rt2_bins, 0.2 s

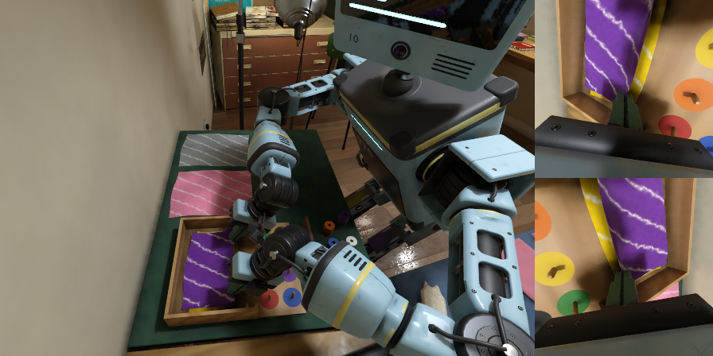R 566 118 35, 49 -8 -87, 86 -12 50, 2. L 589 261 37, 50 -8 -86, -85 12 -51, 4. Base. Camera 605 502 643, -21 -68 -70, -97 24 6

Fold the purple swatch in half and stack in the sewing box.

0 127 128 130 128 128 128 215 127 128 130 128 128 128 228 128 128 128
